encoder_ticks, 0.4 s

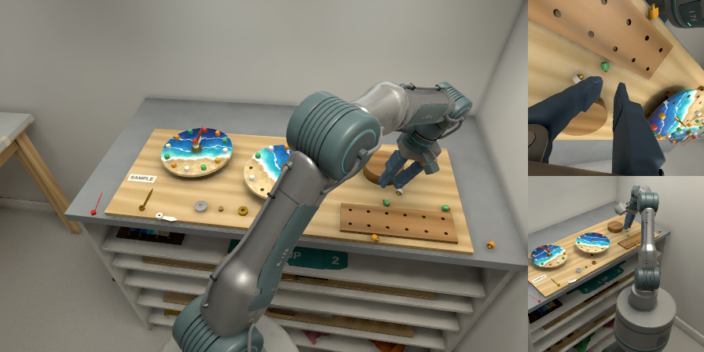R joints 38 34 80 14 80 -57, 511 -302 89, -3 33 -94, -25 91 33, 23. Torso joints 49. Base. Camera -201 -171 789, 68 19 -71, 21 -98 -5
2483,2434,2959,2211,2956,1395,23,49,0,0,2048

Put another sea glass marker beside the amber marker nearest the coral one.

2460,2451,2965,2129,2930,1331,23,49,0,0,2048
